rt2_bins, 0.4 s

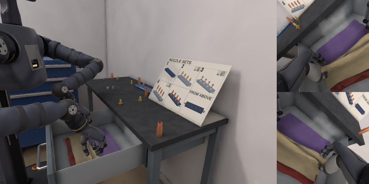R 402 -271 717, -12 -5 -99, 92 37 -13, 23, tips 15 28 124, 24 66 125, 6 66 125, -10 40 66, -21 39 60. L 320 -67 717, -13 -5 -99, -92 -37 14, 24, tips 15 -27 124, 24 -67 126, 6 -67 125, -10 -40 66, -22 -39 60. Base. Camera 496 -831 1147, 15 94 -30, 99 -14 3

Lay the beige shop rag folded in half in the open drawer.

0 117 128 128 138 104 127 192 128 128 128 128 128 128 128 128 128 128 128 128 128 128 128 120 121 129 138 104 127 190 128 128 128 128 128 128 128 128 128 128 128 128 128 128 128 128 128 128
